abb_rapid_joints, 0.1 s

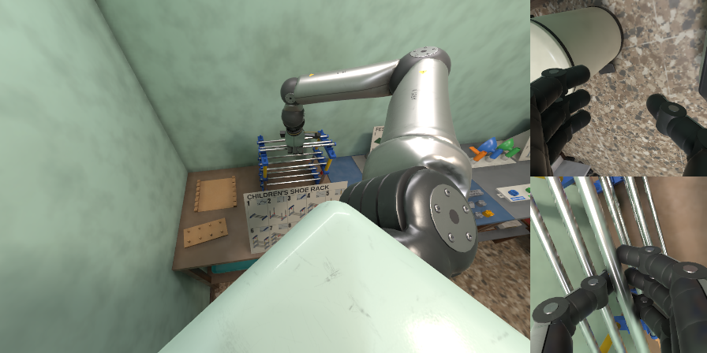R joints 119 72 -135 106 -77 -19 -7, 462 -551 1070, 11 -38 -92, -61 70 -36, 2, tips 0 -8 144, 23 7 145, 0 12 147, -23 3 145. L joints -7 12 -123 26 -12 -22 -108, -193 315 524, -32 25 -91, 50 -77 -39, 50, tips 0 34 145, 23 -33 147, 0 -33 147, -23 -33 147. Torso joints 895. Base. Head -41 52. Camera 108 -52 1615, 47 -41 -78, -66 -75 0
T_ROB_R: MoveAbsJ [119.0,71.6,-135.4,105.9,-76.9,-18.6,-7.0], vmax, fine, tool0;
T_ROB_R: g_MoveTo 1.6;
T_ROB_R: Set_thumb [0.0,-7.6,144.3];
T_ROB_R: Set_index [23.0,7.0,144.9];
T_ROB_R: Set_middle [0.0,11.7,146.5];
T_ROB_R: Set_ring [-23.0,3.4,145.1];
T_ROB_L: MoveAbsJ [-7.3,12.2,-122.9,26.2,-12.3,-21.6,-107.9], vmax, fine, tool0;
T_ROB_L: g_MoveTo 49.8;
T_ROB_L: Set_thumb [0.0,34.5,144.8];
T_ROB_L: Set_index [23.0,-33.1,146.6];
T_ROB_L: Set_middle [0.0,-33.1,146.6];
T_ROB_L: Set_ring [-23.0,-33.1,146.6];
Set_torso [895.0];
Set_base [0.0,0.0,0.0];
Set_head [-41.4,51.6];

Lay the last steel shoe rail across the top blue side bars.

T_ROB_R: MoveAbsJ [118.1,71.4,-135.6,105.4,-76.1,-18.9,-7.5], vmax, fine, tool0;
T_ROB_R: g_MoveTo 0.8;
T_ROB_R: Set_thumb [0.0,-6.7,143.9];
T_ROB_R: Set_index [23.0,6.4,144.7];
T_ROB_R: Set_middle [0.0,11.8,146.5];
T_ROB_R: Set_ring [-23.0,3.6,144.9];
T_ROB_L: g_MoveTo 50.0;
T_ROB_L: Set_thumb [0.0,34.8,144.9];
T_ROB_L: Set_index [23.0,-33.3,146.7];
T_ROB_L: Set_middle [0.0,-33.3,146.7];
T_ROB_L: Set_ring [-23.0,-33.3,146.7];
Set_base [0.1,0.0,0.0];
Set_head [-41.3,51.6];
